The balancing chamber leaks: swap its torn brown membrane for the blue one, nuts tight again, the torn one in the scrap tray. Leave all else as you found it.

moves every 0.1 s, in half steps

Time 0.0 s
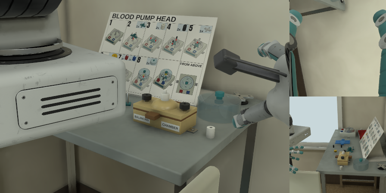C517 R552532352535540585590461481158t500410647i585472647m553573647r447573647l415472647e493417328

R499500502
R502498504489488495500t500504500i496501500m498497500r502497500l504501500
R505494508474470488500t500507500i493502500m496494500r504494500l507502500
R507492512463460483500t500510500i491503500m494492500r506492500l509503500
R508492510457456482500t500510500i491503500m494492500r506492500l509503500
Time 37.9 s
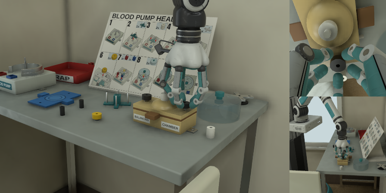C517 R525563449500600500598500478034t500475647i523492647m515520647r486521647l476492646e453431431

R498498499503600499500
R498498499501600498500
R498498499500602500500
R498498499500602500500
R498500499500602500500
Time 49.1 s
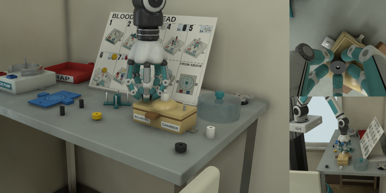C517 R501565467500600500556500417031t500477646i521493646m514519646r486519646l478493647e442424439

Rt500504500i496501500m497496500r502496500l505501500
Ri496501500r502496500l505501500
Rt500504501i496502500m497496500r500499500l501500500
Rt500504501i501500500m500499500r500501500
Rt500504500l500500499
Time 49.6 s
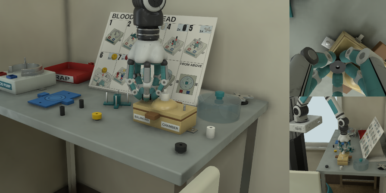C517 R501565467500600500556500417024t500482647i518494647m511516647r487517647l480493648e442424439

R499500497500496500500t500507496i488504494m493490494r508490494l513504494
R499500497500484500500t500516490i475508485m485479484r516478485l526508484
R499500497500468500500t500524483i466511474m479470473r521470474l535511474
R499498497500452500500t500523484i468511476m480472475r521473476l533511475
R499498497500434500500t500517489i476509484m485478483r517480484l526509483
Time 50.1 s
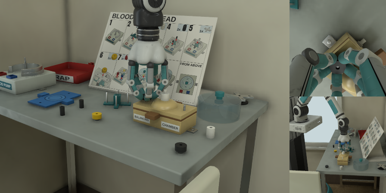C517 R501565467500600500573500432019t500484646i515494646m510515646r488514646l483494646e442424439

R499498497500414500500i476510483m484477482r518479483l527509482
R499498497500400500500t500520487i473511480m482475479r520477480l530510479
R501498498500396500500t500522484i470512476m480473475r522474476l533511475
R501498498500396500500t500523484i468512475m480472474r522473475l534511474
R501498498500396500500
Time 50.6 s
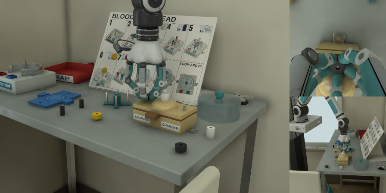C517 R501565467500600499599500516019t500484645i515494646m510515646r488514646l483494646e442424439

R501496498500394500500r523474475
R502496501500394500500
R502496501500396500500
R502496501500396500500
R502496501501394498500i469513475
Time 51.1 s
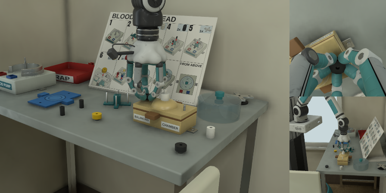C517 R501565466500600499540501592019t500484646i515494646m510514646r488514646l483494646e442424439

R502496501501394498500
R502496501500396500500
R501496503500396500500
R501496503500394500500
R499496502500394500500
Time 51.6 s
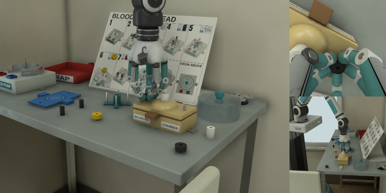C517 R501565466500600500445500583019t500484646i515494646m510514646r488514646l483495646e442424439

R499496502500396500500i469514474
R498496503501396498500
R498496503501396498500
R498496503500396500500
R496496502500410500500t500515491i479510486m486482486r515483487l522507486
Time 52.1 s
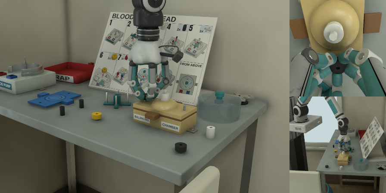C517 R502565466500600500400500499019t500484645i516494646m510514646r488514646l483495646e442424439

R496496502500452500500t500503499i496502498m497496498r503497498l504501498
R497496501500486500500t500499500i500499500m501500500r499500500l499500500
R497498501
Rt500500499i500500499m500500499r500500499
Rt500500499m500500499r500501499l500500499
Rt500497499i503500499m501503499r498503499l496499499
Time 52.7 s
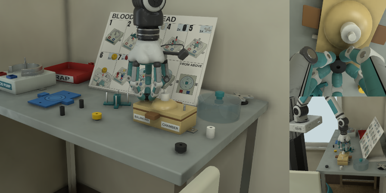C517 R502565467500600500403500477024t500481646i519493647m512516646r487516646l481494646e442424439

Rt500494500i505499500m502504500r497505501l494498500
Ri506499500m502504500r498504501l495498501
R498496499500506500500i504500501r500502501l498499501
R498492499500520500500i501500500m501501500
R499490497500542500500
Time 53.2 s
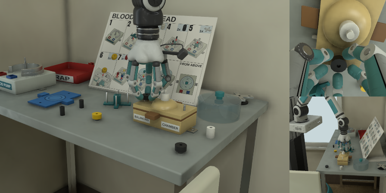C517 R501564467500600500401500484034t500475646i524492647m515520646r485520647l476492647e442424439

R498492496500574500500
R499496497500596500500
R498498499500602500500
R498500499501602498500
R498500499501604498500
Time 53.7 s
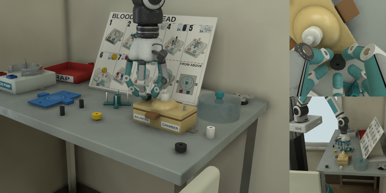C517 R501563467500600500417500556034t500475646i524492646m515520646r485520647l476492647e441423439

R499498497500604500500
R499498497502604501500
R498498499502604501500
R498498499500604500500
R498498499500604500500
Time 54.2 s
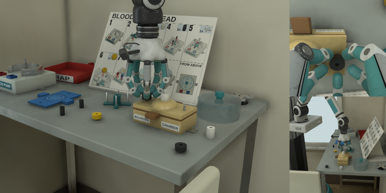C517 R501563467500600500511500599034t500475646i524492646m515520646r485520647l476492647e441423439

R499500497500602500500
R499498497500602500500
R499498497500604500500
R498498499500604500500
R498498499503604499500
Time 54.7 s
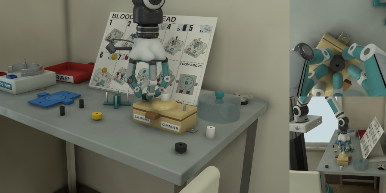C517 R501563467500600499589501546034t500475646i524492646m515520646r485520647l476492647e441423439

R501498498503604499500
R499498497500604500500
R498500499500604500500
R498500499500604500500
R499498497500604500500
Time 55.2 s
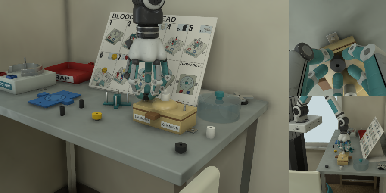C517 R501564467500600500587500451034t500475646i524492646m515520646r486520647l476492647e441423439

R499498497500604500500
R499498497501602498500
R498498499501602498500
R498498499502604501500
R498498499502604501500m500500501
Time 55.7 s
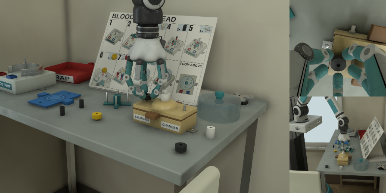C517 R501563467500600500518500402034t500475646i524492646m515520646r486520647l476492647e441423439

R499500497500594500500
R499506497500568500500
R498508499500540500500t500502501i498501500m498498500r501498500l503501500
R500504500t500504501i496502500m496495500r503496500l505502500
Rt500504500r503496500l505502500
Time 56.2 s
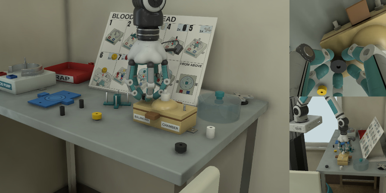C517 R501565467499600500455500411030t500477647i522493646m514519647r487519647l479493647e442424439

Rt500506500i496502500m496495500r503496500l505502500
Rt500505500i495501500m499499499r503496500l506502500
Rt500505500i495501500r500499500l506502500
Rt500503498i496501498m496494497r503496497l505501497
R499500497500484500500t500510493i486505491m489484490r510486490l515505490
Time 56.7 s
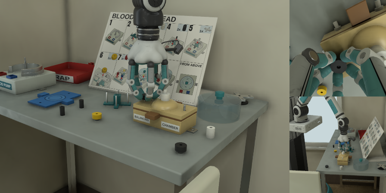C517 R501565467499600500455500411023t500482647i519494647m512517647r488517647l483495648e442424439

R499500497500444500500t500515490i479507486m485479485r514480485l521506485
R499498497501410498500i480507487m486480486l521507486
R498496499501398498500t500516491i479508487m485479485r516482486l523507485
R498496499500396500500t500518489i477509484m484477482r518480483l525508482
R501496498500396500500t500520488i474509482m482475480r519478481l528509480
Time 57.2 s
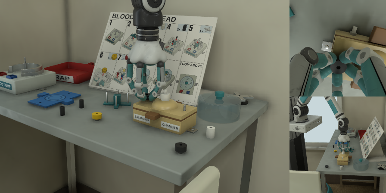C517 R501565467500600500530500405020t500483646i517494646m511515646r489514646l484495646e442424439

R501496498500396500500
R500496500500396500500i475510482
R500496500500396500500
R500496500500396500500
R500496500500396500500
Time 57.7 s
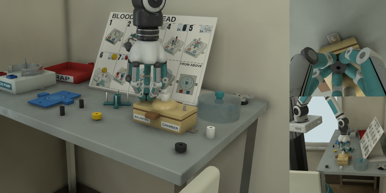C517 R501565466500600499596500473020t500483646i517494646m510515646r488514646l484495646e442424439

R500496500500396500500
R500496500500396500500
R500496500500396500500
R499496502500396500500
R499496502500396500500
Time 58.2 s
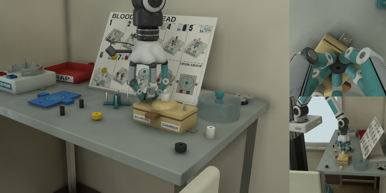C517 R501565466500600499576501565019t500483646i517494645m510515646r488514646l484495646e442424439

R499496502500396500500i476511482r520479481l528508479
R499496502500396500500
R499496502500396500500
R497496501500396500500
R497496501500396500500
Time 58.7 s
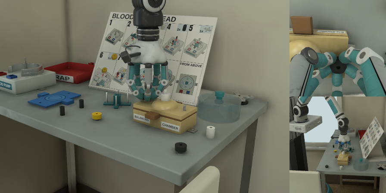C517 R502565466500600500497500600019t500483646i517494646m510515646r489514646l484495646e442424439

R497496501500396500500
R497496501500396500500
R497496501500396500500
R497496501500396500500i475512482m483476481r521480482l528508480
R496494499500396500500
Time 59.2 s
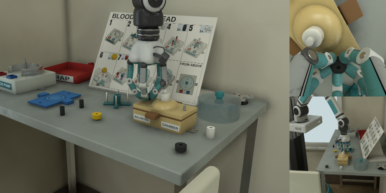C517 R502565467500600500410500544019t500483646i517494646m511515646r489514646l484495646e442424439

R496494499500396500500
R496496499500402500500t500515491i481509487m486481486r515484487l522506486
R497496498500440500500t500505497i493503496m495493496r506494496l508502496
R497496498500480500500t500499500i500501500m499500500r499500500l499500500
Ri500500499m500501500r500501500
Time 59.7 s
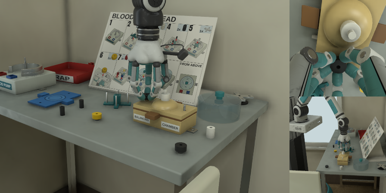C517 R501565467500600500402500479022t500481646i518493646m512515647r488515647l483494647e442424439

Ri500500499m500501500r500501500
Rt500500499i500500499m500501499r500501499l500500499
Rt500498499i502500499m502502499r499502499l498500499
Rt500495499i505499500m503504499r498505499l494498499
Rt500495500i506499500r498504500l494498500
Rt500497501i504500501l496498501
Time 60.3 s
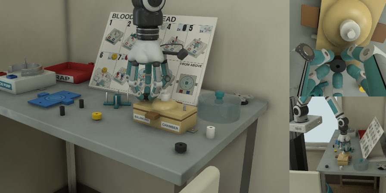C517 R501565467500600500402500479032t500476646i523492646m514519646r486519646l478493646e442424439

R501494498501514498500i501500501r499501501
R501490498501534498500m500500501
R499492497500564500500
R497496498500590500500
R498498499500602500500
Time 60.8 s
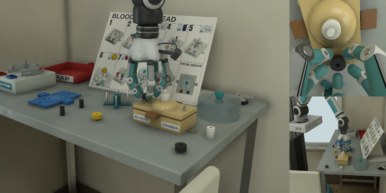C517 R501563467501600500403501525034t500475647i524492647m515520647r485520647l476492647e441423439

R498498499502604501500
R499500497502602501500
R499498497500602500500
R498498499500604500500
R498498499500604500500
